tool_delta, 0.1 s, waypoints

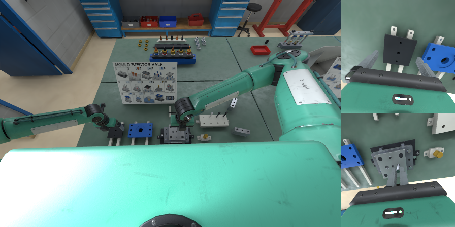R 55 596 232, -1 100 -2, 100 1 2, 10. L -366 690 265, 1 100 0, 100 -1 3, 110. Base. Head -2 61. Camera 750, 0 88 48, 100 0 0

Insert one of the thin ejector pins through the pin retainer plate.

R500500503500501501490 L500500500499500501500 B500500500
